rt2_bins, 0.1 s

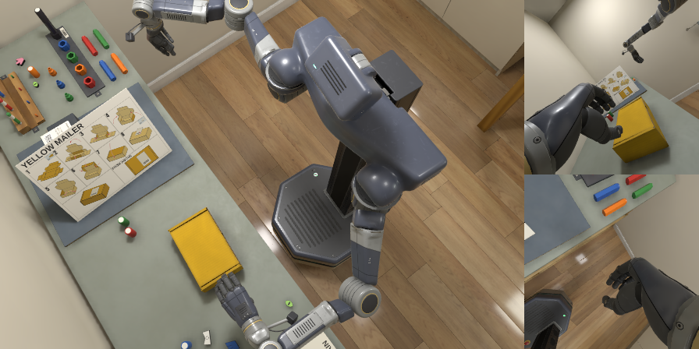R 306 -656 1051, -29 50 -82, 27 -78 -57, 22, tips 15 28 124, 21 65 125, 4 66 125, -13 66 121, -27 68 109. L 531 186 1070, 2 -64 -77, -2 77 -64, 40, tips 15 -19 124, 21 -74 125, 4 -74 125, -13 -74 121, -27 -77 110. Base. Camera 474 380 2372, -14 -32 -94, -85 53 -5

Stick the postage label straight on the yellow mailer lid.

0 128 128 128 128 128 128 196 128 128 128 128 128 128 128 128 128 128 128 128 128 128 128 128 128 128 128 128 128 149 128 128 128 128 128 128 128 128 128 128 128 128 128 128 128 127 126 129
